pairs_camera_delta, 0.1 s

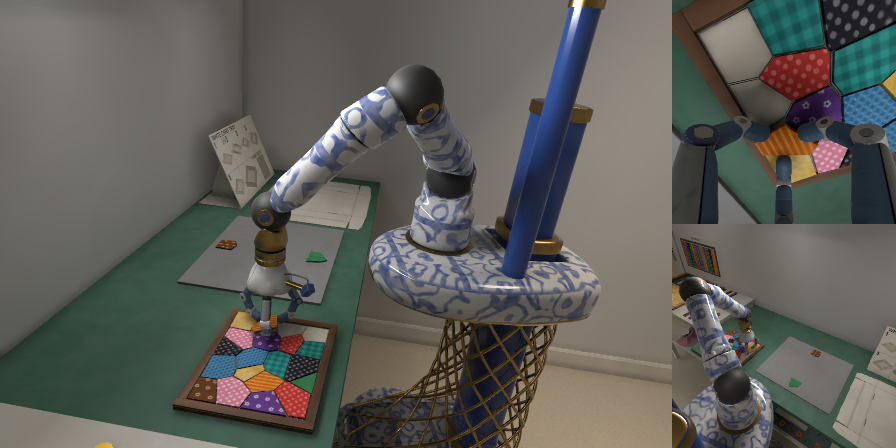R -138 208 937, -7 92 38, -87 13 -48, 36, tips 0 -26 132, 22 12 132, -23 13 133. Base. Camera 594, 9 -91 -40

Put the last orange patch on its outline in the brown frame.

position x=+0 y=+3 z=+2 rotation rx=+0.0 ry=-0.1 rz=+0.0 grip=-15 thumb thumb_x=+0 thumb_y=+3 thumb_z=-1 index index_x=-3 index_y=-1 index_z=-1 middle middle_x=+6 middle_y=-4 middle_z=-3 | base forward=+0 left=+0 turn_left=+0.0
